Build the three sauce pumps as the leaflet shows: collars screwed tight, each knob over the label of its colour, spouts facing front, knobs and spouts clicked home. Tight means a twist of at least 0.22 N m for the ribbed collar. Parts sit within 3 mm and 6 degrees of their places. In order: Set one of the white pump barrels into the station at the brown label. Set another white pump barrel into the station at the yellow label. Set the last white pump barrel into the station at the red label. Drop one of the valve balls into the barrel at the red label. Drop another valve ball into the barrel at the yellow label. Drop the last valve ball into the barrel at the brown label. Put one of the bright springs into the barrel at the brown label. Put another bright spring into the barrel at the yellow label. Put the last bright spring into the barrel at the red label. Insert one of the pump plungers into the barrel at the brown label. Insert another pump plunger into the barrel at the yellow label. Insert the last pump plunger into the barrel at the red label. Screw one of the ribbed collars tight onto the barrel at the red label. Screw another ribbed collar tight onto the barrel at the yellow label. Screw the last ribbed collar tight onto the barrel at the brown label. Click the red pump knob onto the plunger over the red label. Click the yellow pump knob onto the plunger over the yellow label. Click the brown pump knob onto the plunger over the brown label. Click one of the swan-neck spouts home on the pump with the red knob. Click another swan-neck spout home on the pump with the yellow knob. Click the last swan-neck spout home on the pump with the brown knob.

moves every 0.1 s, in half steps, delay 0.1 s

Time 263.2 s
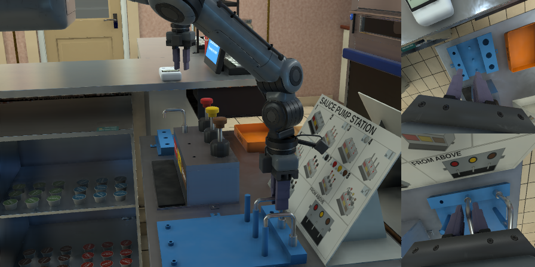C518 R541622491500600500514500401014e489504467 L481575670500600500593500463026e421475701

hold
hold
hold
R500482500
R497460503
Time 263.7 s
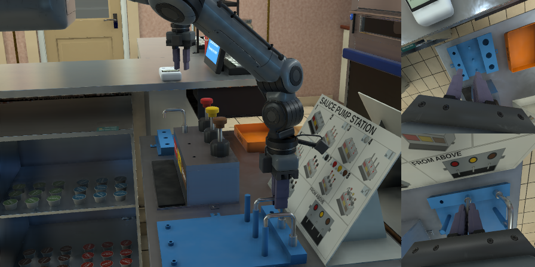C518 R540622491500600500514500401009e489504467 L481575670500600500593500463026e421475701

R493438510
R486426519
R477422535
R467424547
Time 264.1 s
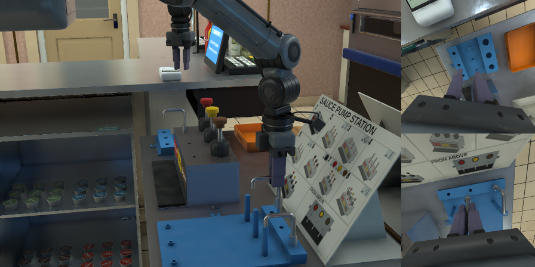C518 R538608494501600500514500401009e488496461 L481575670500600500593500463026e421475701

R460428557
R457430562e502458501 Le500502500
R456430566
R456430566
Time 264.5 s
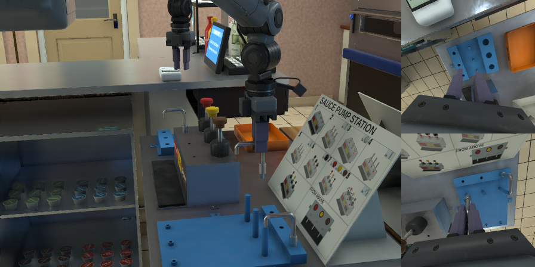C518 R529592507501600500514500401009e487487458 L481575670500600500593500463026e421475701

R456430566
R456430566
R456432566
R455430568e511454534
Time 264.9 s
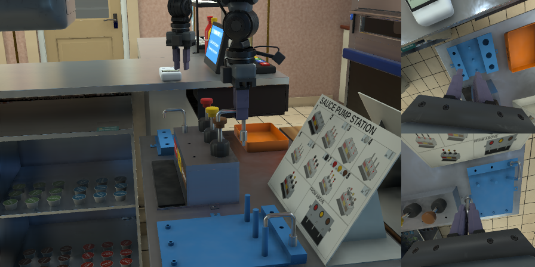C518 R520576521501600500514500401009e488479461 L481575670500600500593500463026e421475701

R453432567e509434547
R452438569e506428550
R449454575e509450555
R445470580e514474560
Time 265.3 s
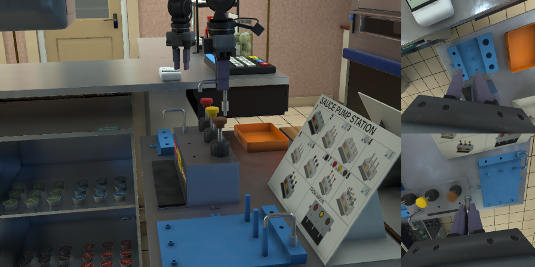C518 R509562536501600500514500401009e489467469 L481575670500600500593500463026e421476701

R442494583e518496572
R442518583e521510577
R448544577
R453562567
